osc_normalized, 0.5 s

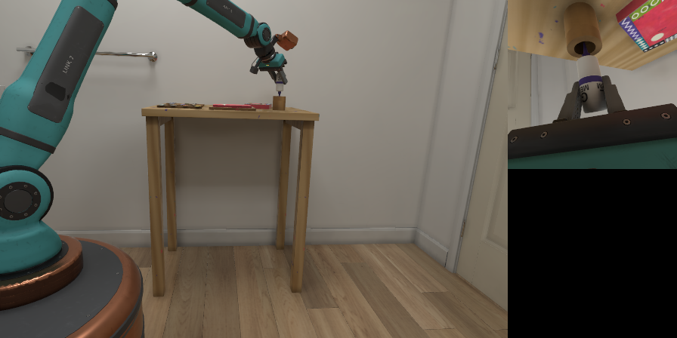R 940 -416 920, 65 -31 -69, 43 90 0, 31. Camera -444 -681 869, 94 25 -23, 26 -96 3

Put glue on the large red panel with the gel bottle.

[-0.457, 0.304, 0.087, 0.001, -0.003, 0.147, 0.49]
